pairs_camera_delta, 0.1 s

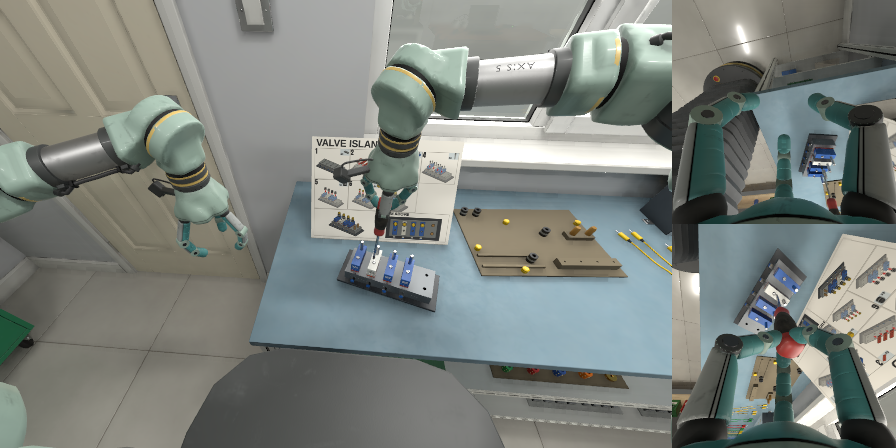R 96 -35 521, 2 56 83, 22 -81 55, 12, tips 0 -11 143, 13 7 144, -15 8 144. L -239 33 543, 0 69 72, -24 -70 67, 63, tips 0 39 147, 34 -20 147, -34 -20 146. Base. Head 5 46. Camera 1393, 0 -69 -72

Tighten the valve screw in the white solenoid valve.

R: position x=+0 y=+1 z=+0 rotation rx=+0.0 ry=+0.0 rz=-0.1 grip=-12 thumb thumb_x=+0 thumb_y=+2 thumb_z=-1 index index_x=-24 index_y=-3 index_z=-14 middle middle_x=+23 middle_y=-5 middle_z=-13 | L: position x=+0 y=+0 z=+0 index index_x=+0 index_y=+0 index_z=+0 middle middle_x=+0 middle_y=+0 middle_z=+0 | base forward=+0 left=+0 turn_left=+0.0
